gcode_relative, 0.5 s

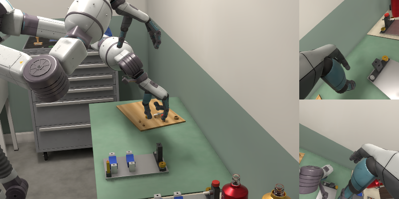R 700 -123 522, 0 0 -100, 100 0 0, 119, tips 21 -14 152, 30 130 154, 6 130 155. L 774 -57 181, 0 2 -100, -97 25 1, 23, tips 21 -28 153, 22 -88 155, 9 -55 93. Camera 699 -1644 892, 3 93 -37, 100 -3 -2

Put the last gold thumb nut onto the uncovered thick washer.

T1 G91 G1 X0.1 Y0.0 Z0.0
T2 G91 G1 X-8.2 Y113.0 Z-13.3 A-0.1 B0.2 C-11.4 S23.5
